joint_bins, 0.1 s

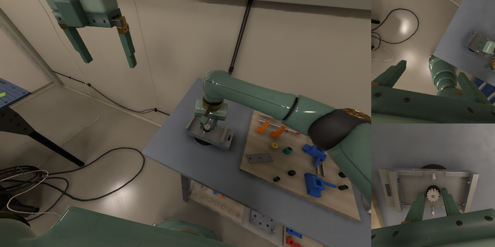R joints 84 10 -85 79 110 -109 -76, 513 -10 67, 0 0 -100, 0 100 0, 36. L joints 145 50 -112 104 161 -120 92, 444 259 357, 0 0 -100, 0 -100 0, 110. Torso joints 286. Base. Camera 161 15 514, 61 12 -78, 19 -98 0

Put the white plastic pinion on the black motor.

128 128 128 128 128 128 128 84 128 128 128 128 128 128 128 255 128 128 128 128
